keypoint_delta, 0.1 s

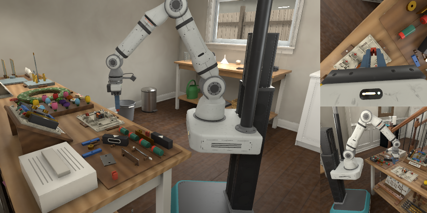R -215 362 1035, 0 100 -1, 14 -1 -99, 15. Base. Camera 459, 0 33 94, 100 0 0

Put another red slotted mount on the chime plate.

R449501548496500486501500518 B500500500
